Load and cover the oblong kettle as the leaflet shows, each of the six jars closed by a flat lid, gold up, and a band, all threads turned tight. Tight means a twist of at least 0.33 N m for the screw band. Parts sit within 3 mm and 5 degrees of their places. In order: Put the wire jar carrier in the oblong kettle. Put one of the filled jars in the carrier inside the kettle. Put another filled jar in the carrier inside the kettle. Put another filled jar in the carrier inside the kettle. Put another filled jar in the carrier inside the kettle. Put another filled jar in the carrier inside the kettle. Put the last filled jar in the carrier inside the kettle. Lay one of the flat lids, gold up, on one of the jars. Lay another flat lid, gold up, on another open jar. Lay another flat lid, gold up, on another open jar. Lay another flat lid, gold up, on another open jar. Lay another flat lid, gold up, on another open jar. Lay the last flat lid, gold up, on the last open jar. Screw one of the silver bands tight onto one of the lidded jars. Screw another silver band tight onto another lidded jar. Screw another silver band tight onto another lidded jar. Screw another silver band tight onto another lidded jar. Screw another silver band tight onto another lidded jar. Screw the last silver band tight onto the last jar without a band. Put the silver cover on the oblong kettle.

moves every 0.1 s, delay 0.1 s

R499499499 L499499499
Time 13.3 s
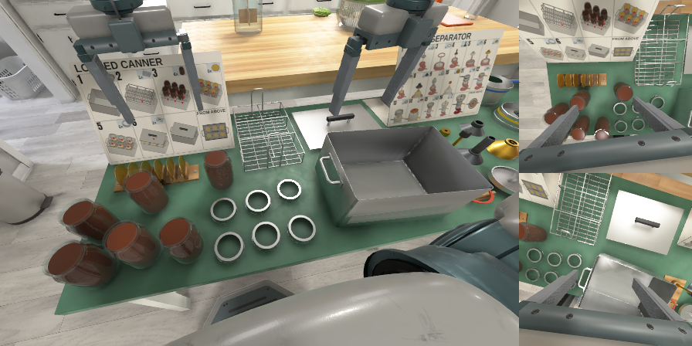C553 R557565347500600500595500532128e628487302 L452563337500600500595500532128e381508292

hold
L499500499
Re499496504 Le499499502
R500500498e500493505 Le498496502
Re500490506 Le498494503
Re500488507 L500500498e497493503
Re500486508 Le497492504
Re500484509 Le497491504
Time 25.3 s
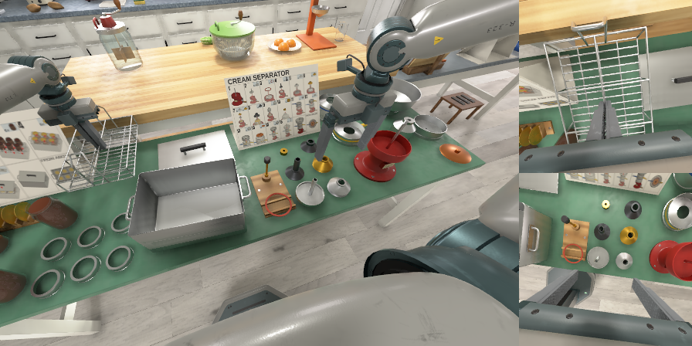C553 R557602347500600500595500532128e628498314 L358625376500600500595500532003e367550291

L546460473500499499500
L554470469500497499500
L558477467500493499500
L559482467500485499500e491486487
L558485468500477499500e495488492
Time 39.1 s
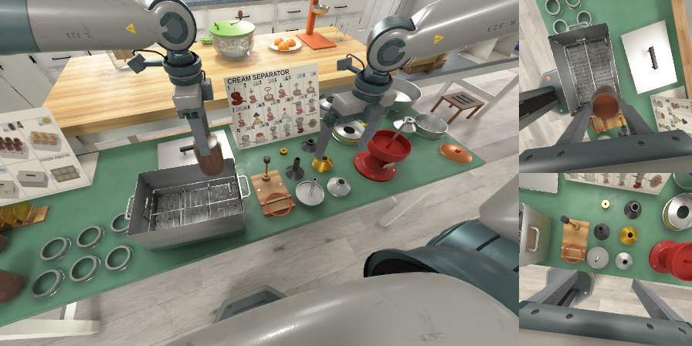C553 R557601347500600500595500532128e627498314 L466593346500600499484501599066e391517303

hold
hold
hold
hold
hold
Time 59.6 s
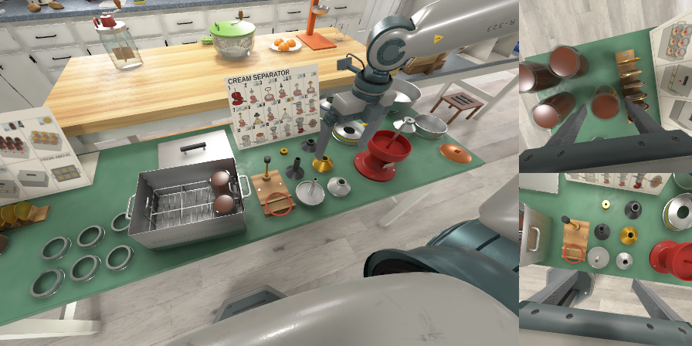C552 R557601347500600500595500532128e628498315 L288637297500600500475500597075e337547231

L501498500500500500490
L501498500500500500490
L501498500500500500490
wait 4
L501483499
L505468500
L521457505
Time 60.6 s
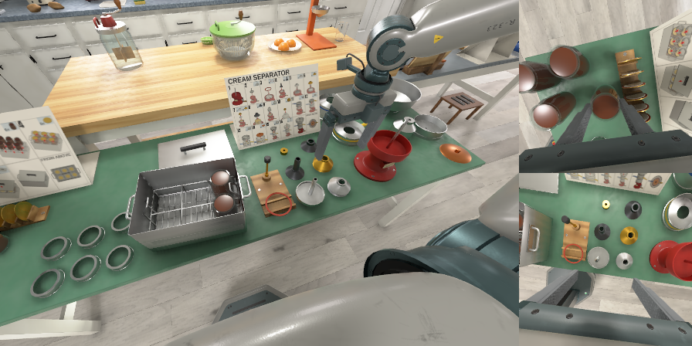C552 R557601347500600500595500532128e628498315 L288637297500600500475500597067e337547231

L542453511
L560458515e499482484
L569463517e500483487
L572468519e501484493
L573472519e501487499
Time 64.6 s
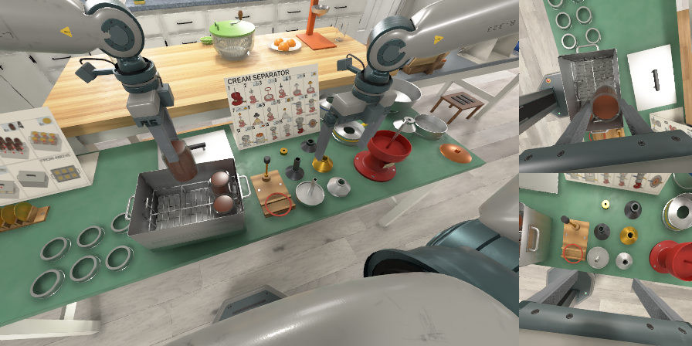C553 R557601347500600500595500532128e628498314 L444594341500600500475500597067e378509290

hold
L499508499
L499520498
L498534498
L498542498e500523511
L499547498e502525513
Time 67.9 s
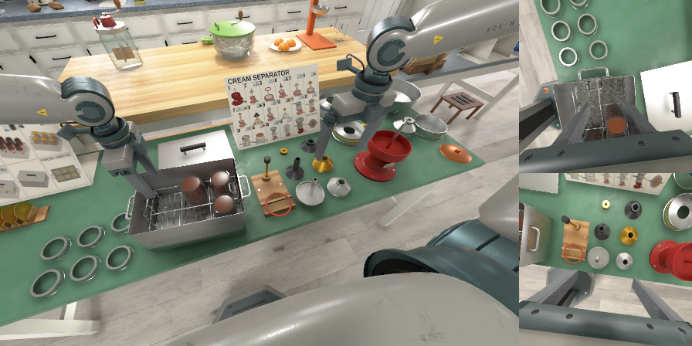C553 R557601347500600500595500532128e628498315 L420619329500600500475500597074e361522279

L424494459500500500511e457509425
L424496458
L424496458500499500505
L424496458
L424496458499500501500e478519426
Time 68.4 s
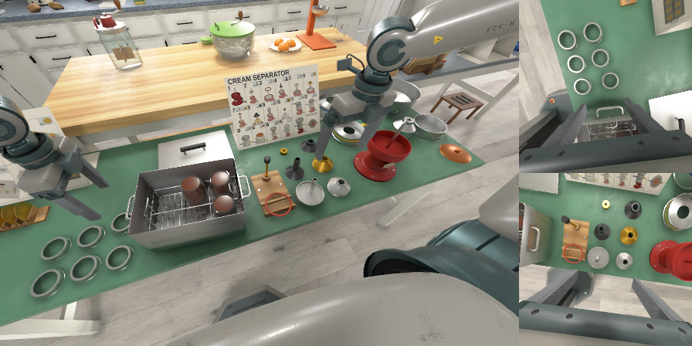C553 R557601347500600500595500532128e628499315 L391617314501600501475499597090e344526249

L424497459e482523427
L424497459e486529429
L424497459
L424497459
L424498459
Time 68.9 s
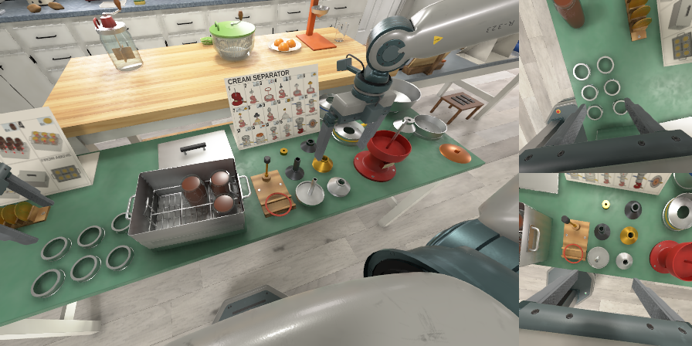C552 R557601347500600500595500532128e628499315 L362616298501600501475500597090e337536220

L424498459
L424498459
L424498459
L423499459
L423499459
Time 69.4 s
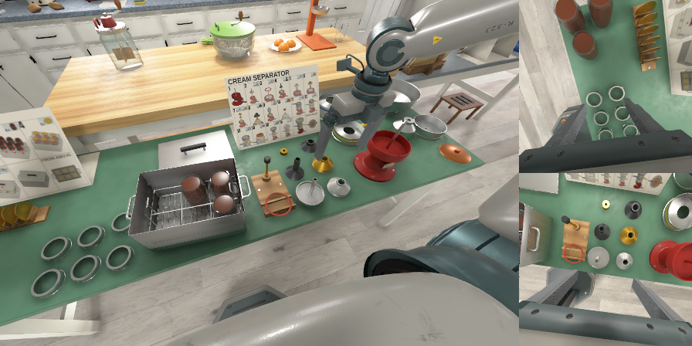C552 R557601347500600500595500532128e628499315 L333615283501600500475500597090e337546199

L423500459
L425502460
L431508463
L440516468
L459525478
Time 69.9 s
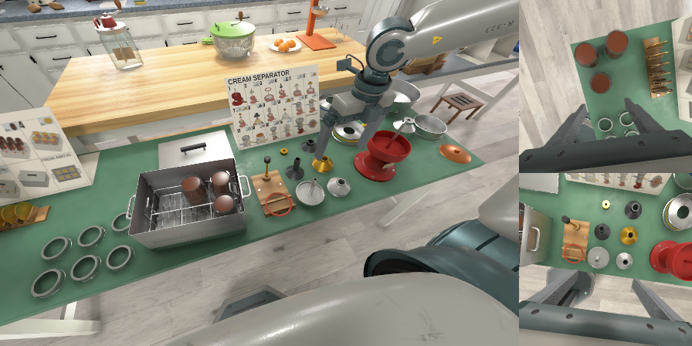C552 R557601347500600500595500532128e628498315 L305617268501600500475500597090e339550190

L476530488
L490524495
L497514499
hold
hold
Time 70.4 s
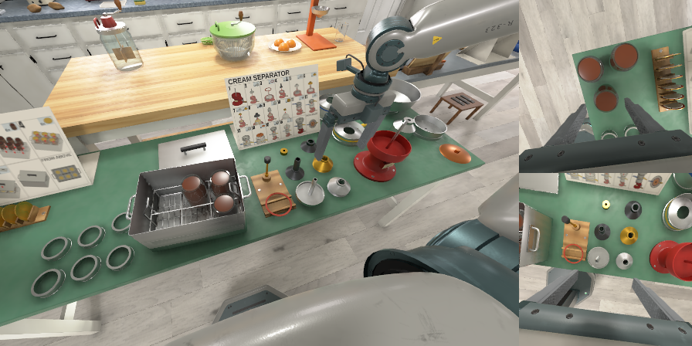C552 R557601347500600500595500532128e628498315 L297626263501600500475500597090e339551190

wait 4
L502498500
hold
hold
L502498500
hold
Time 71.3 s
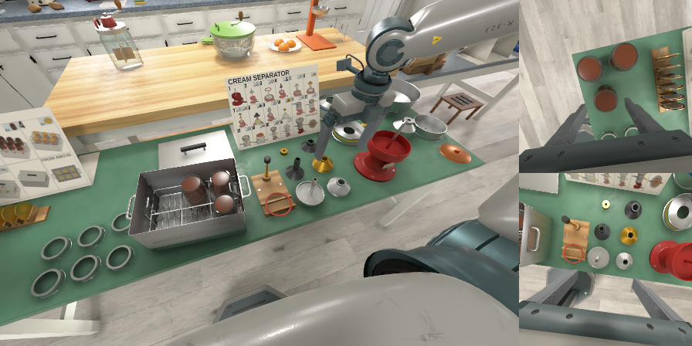C552 R557601347500600500595500532128e628498315 L297626264500600500475500597090e339551190

hold
L502511500
L502524501
L502532500
L501531500
L501521500
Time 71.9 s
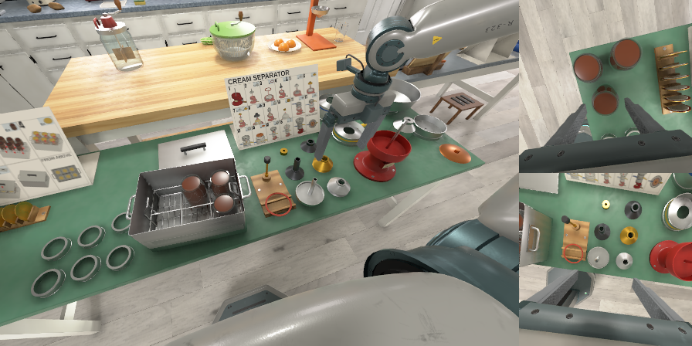C552 R557601347500600500595500532128e628498315 L297633264500600500475500597090e339551191

hold
hold
hold
hold
L502499499500500500460
L501499499500500500460
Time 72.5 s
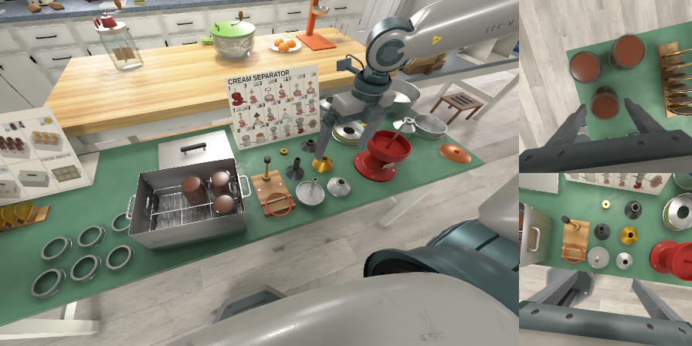C552 R557601347500600500595500532128e628498315 L297637264500600500475500597090e339552192

L501499499500500500460
L501499500501500500490
L501499500500500500490
L501499500500500500490
hold
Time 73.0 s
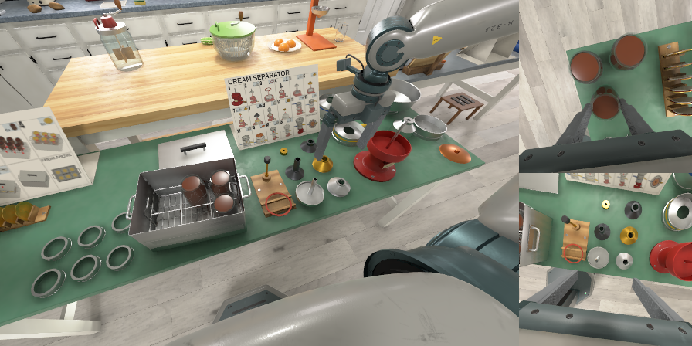C552 R557601348500600500595500532128e628498316 L297638264500600500475500597067e339552192

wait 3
L501483500
L504469501
L520457507
L541455513
L558458519
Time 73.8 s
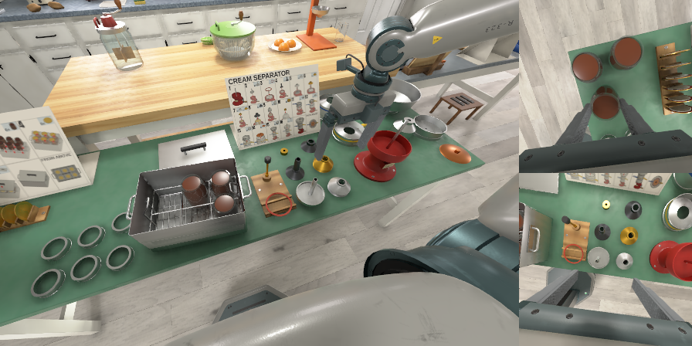C552 R557601347500600500595500532128e629498315 L299632264501600499475501597067e340551191

L567463522
L570467524
L571471524
L572473524
L573474524
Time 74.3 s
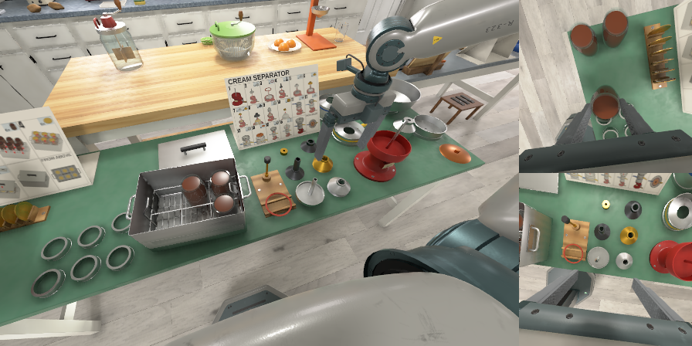C552 R557601347500600500595500532128e628498315 L322619273500600500475500597067e339551190

L574474524
Re499499501 L574475524e495484530
L574475524e495480535
L574476524e496476541
L574476524
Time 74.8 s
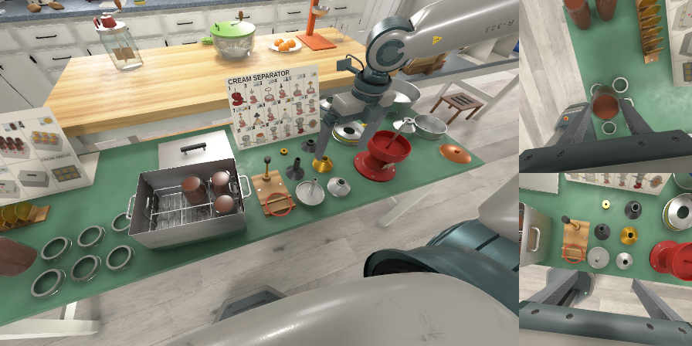C552 R557601347500600500595500532128e628498315 L349611282500600500475500597067e338547198

L574477524
L574477524
L574478524
L575479524e508469565
L575479524e512467568
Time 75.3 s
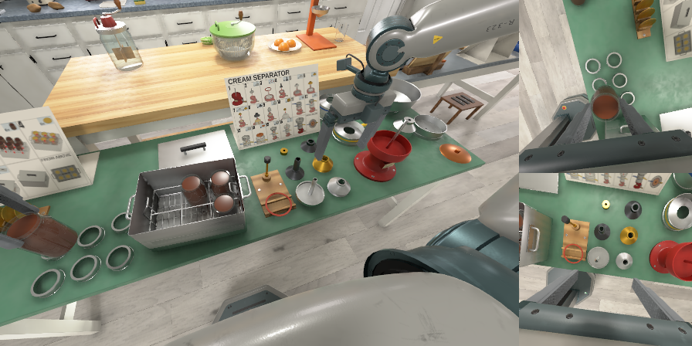C552 R557601347500600500595500532128e628498315 L376603292500600500475500597067e337537217

L575479525e517465571
L575480525e522466573
L575481525e528467575
L575482524e533468574
L575483524e538469573
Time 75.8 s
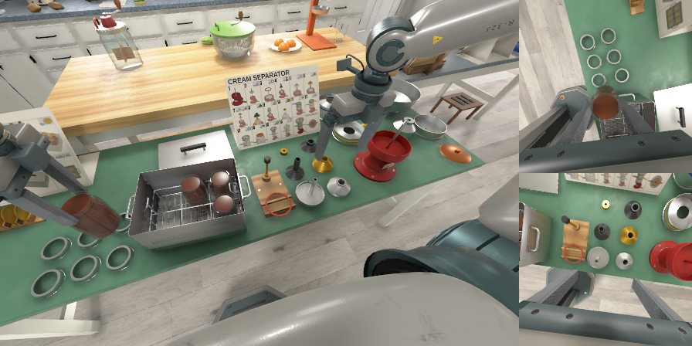C553 R557601347500600500595500532128e628498315 L404596302500600500475500597067e343525243

L576484525e543471572
L576486525e548474571
L576489525e553477569
L574497524e555483566
L569505522e553490560
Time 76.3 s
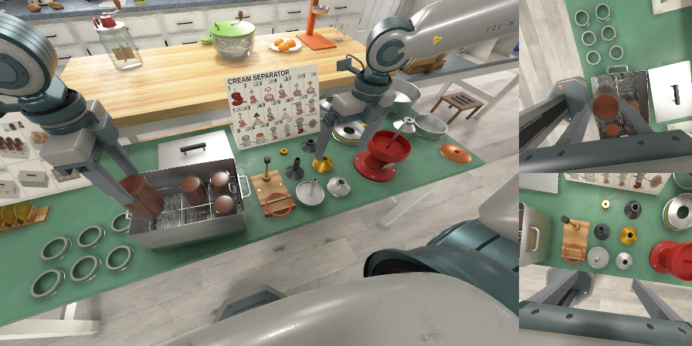C553 R557601347500600500595500532128e628498315 L431592311500600500475500597067e358514270

L550506516
L530504509
hold
hold
hold
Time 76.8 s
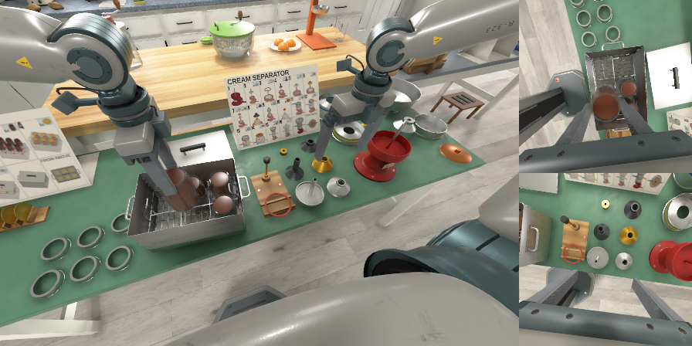C553 R557602347500600500595500532128e627498314 L449594317500600500475500597067e372511285

hold
hold
hold
L499497498
hold
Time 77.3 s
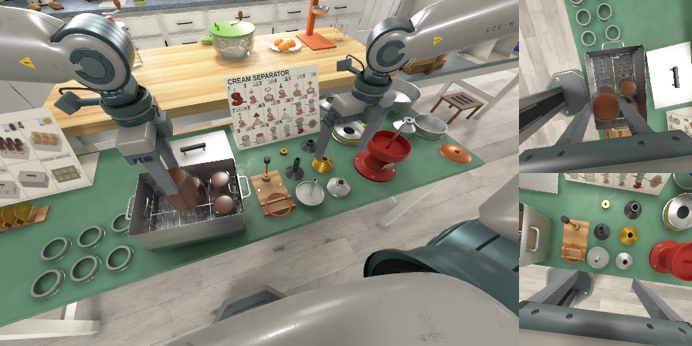C553 R557602347500600500595500532128e627498315 L450594318500600500475500597067e372512286

hold
L498509498
L498521498
L498534498
L498542498
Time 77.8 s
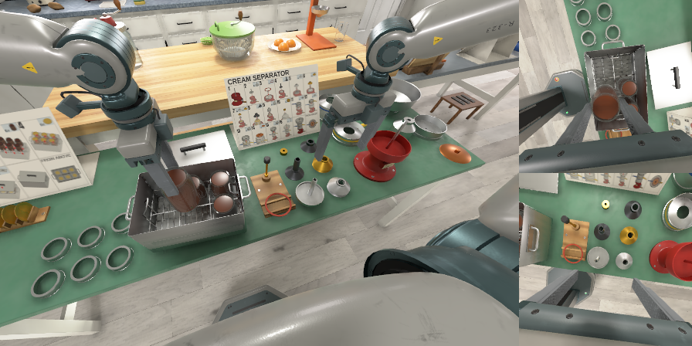C553 R557602347500600500595500532128e627498315 L449597318500600500475500597067e372513286

L498547498e502529513
L499550498e502531513
L499551498e502532513
L500550498e503534513
L500549498e503533512
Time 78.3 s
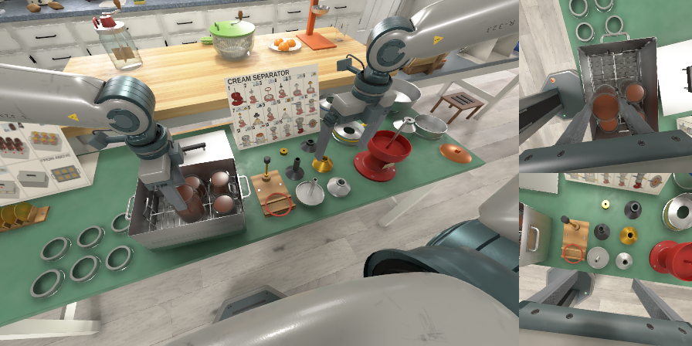C553 R557601347500600500595500532128e628498314 L449615318500600500475500597067e372524291

L500546498
L499538498
L500528498
L499516498
hold
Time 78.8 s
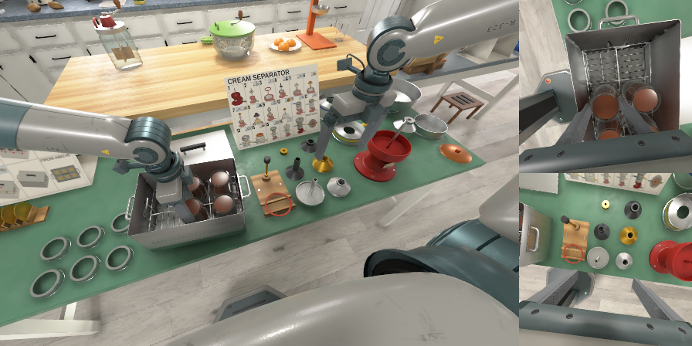C553 R557601347500600500595500532128e628498314 L449633317500600500475500597067e373536295

hold
L500498498
hold
hold
L500500498500500500510
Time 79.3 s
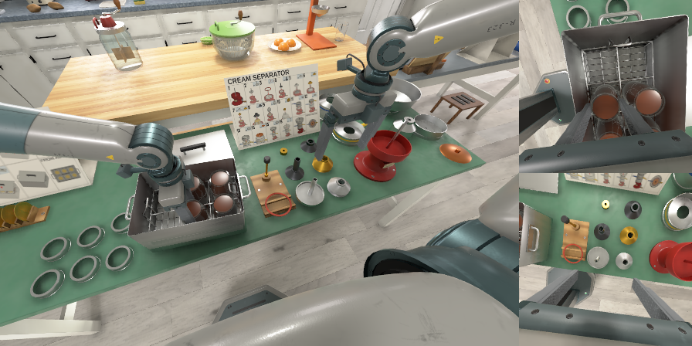C553 R557601347500600500595500532128e628498314 L449635317500600500475500597067e373537295

L499500499500500500507
hold
L499501499
L499496498
L500476498
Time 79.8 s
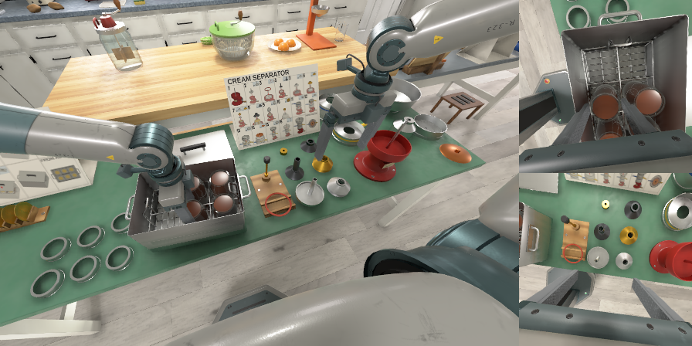C553 R557601347500600500595500532128e627498315 L449635318500600500475500597074e373538296

L496455500500499500500e496469490
L479447510500496500500e485465478
L458453518500492500500e474471467
L437466518500490500500e461484454
L423476510500488500500e455492445
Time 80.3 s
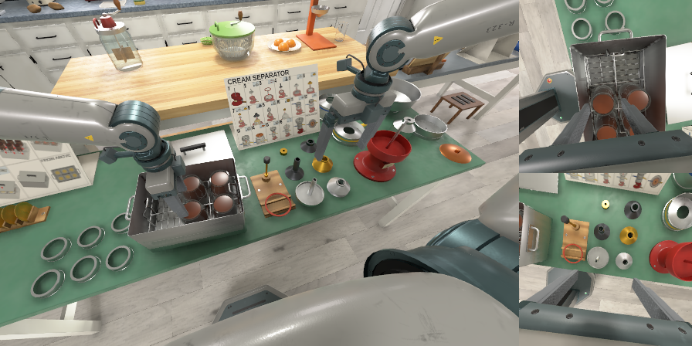C553 R557602347500600500595500532128e627498315 L444622320500600500472500596074e369529290

L416483500500488500500
L414487492500487500500
L414490486500488500500
L415492482500488501500e461507430
L415494478500488501500e467509431
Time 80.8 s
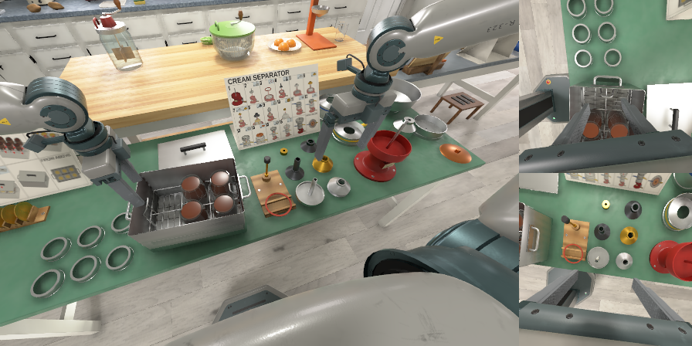C553 R557601347500600500595500532128e628498315 L414615321501600500457500590074e351528266

L415495477500487501513e472509432
L415496475500487501500e476512433
L416497473500487501514
L416497471500487501500
L417498470500487501500
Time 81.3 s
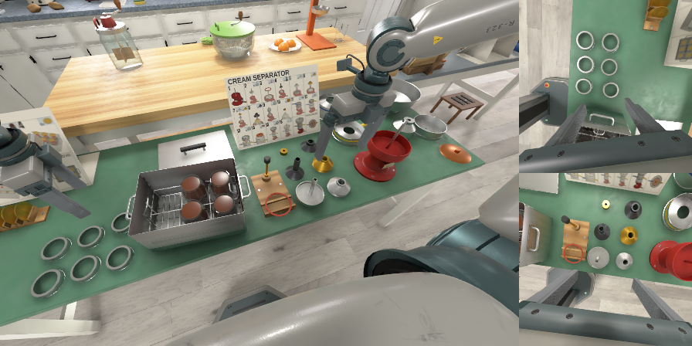C552 R557601347500600500595500532128e628498315 L382613313501600500442500582090e340532239

L417498469500488501500
L418499468500488501500e494516449
L419499467500488501500e497512456
L419500466499487501500
L420500465499487501500
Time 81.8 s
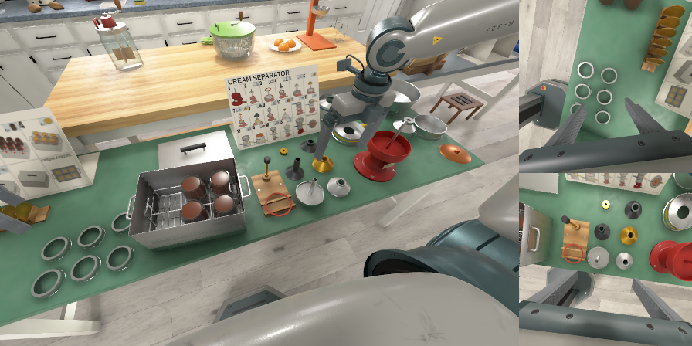C552 R557602347500600500595500532128e628498315 L350613301501600501430500571090e336539217

L420500463500487501500
L421500462500488501500
L421501460500488501500
L422502459500488501500
L423502457500487501500
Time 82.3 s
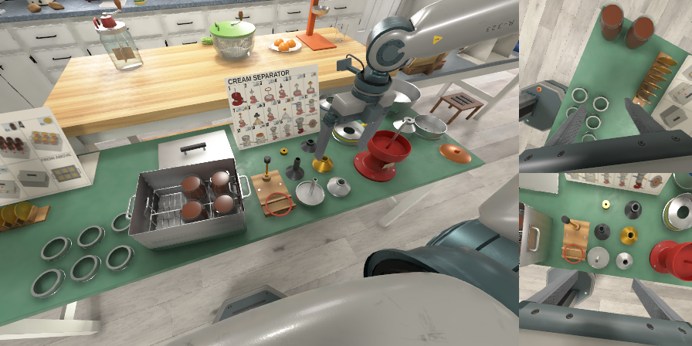C552 R557601347500600500595500532128e628498315 L320613288501600500419501559090e337544204

L425503455500487501500
L427503452499487501500
L430504448499487502500
L435505444499488502500
L449510441500488502500
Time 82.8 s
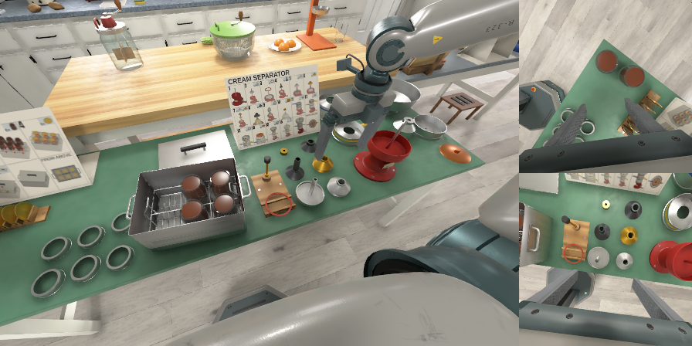C552 R557601347500600500595500532128e628498315 L291615270502600500410501544090e337547199

L464517443500490501500
L480525458500493501500
L490530475
L497524490
L500515497
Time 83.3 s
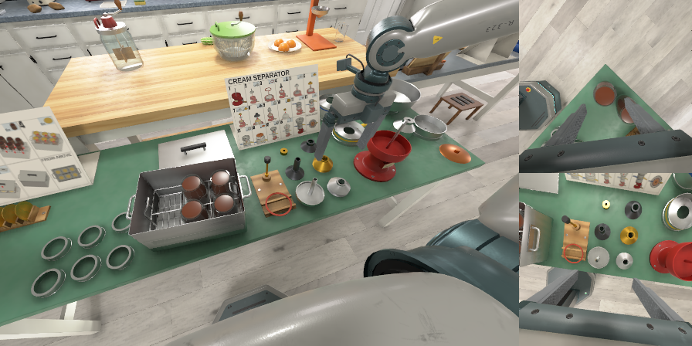C552 R557601348500600500595500532128e628498316 L277622252501600501406501533090e338550194

hold
hold
hold
hold
hold
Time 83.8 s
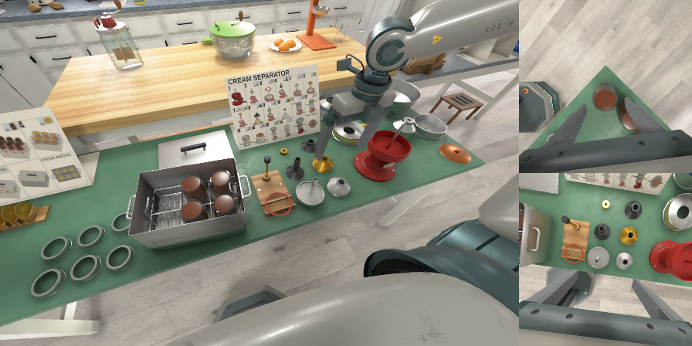C552 R557601347500600500595500532128e628498315 L276626251500600500405500533090e338551193

hold
hold
L502498500
hold
hold
L502498500
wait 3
L501511499
L501523498
L501531498
